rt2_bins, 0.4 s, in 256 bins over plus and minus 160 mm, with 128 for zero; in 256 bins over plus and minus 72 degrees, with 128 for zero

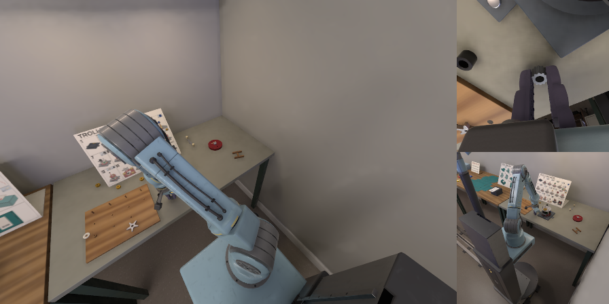R 487 128 823, -1 0 -100, -46 -89 0, 14. Base. Camera 6 135 1512, 57 -44 -70, -61 -79 0

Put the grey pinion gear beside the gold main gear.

0 130 124 195 128 128 138 254 128 128 128
